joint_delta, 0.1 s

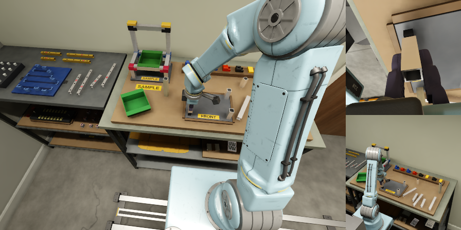R joints -8 24 18 127 -23 36 -62, 417 155 103, 0 0 -100, 100 0 0, 19. Torso joints 534. Base. Camera 10 192 658, 54 6 -84, 10 -99 0

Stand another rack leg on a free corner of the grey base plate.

R492513493505496479516492 B500500500
